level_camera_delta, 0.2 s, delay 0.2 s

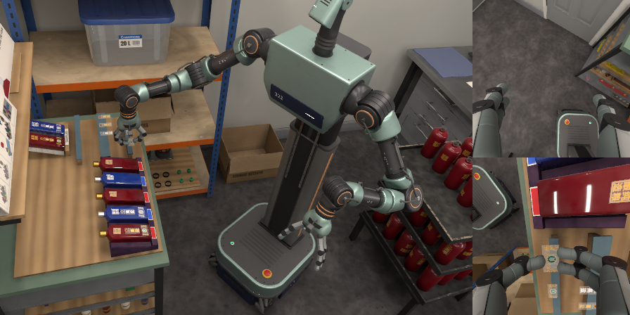R -272 1236 1253, 1 100 1, -96 2 -29, 15, tips 0 -17 130, 12 16 130, -12 15 130. L 349 1119 726, -29 90 -32, -73 0 68, 126, tips 0 75 145, 12 -74 147, -12 -74 147. Base. Camera 1331, 9 71 70, 99 -13 0

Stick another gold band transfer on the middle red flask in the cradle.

R536489391496499516499t500501500i500500500m500500500 L500500499 B500500500
